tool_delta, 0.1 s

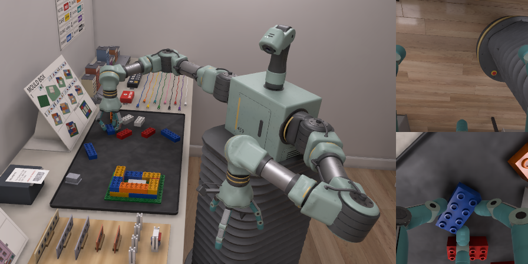R -324 816 1487, 0 100 0, 91 0 41, 37, tips 0 -29 147, 21 14 145, -21 14 145. L 143 710 783, 0 100 0, -55 0 83, 142, tips 0 82 147, 71 -41 147, -71 -41 147. Base. Camera 843, 4 48 88, 100 -8 0

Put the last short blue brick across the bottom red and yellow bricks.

R499500490500500500485t500509497i499493499m502494499 L500500500 B500500500
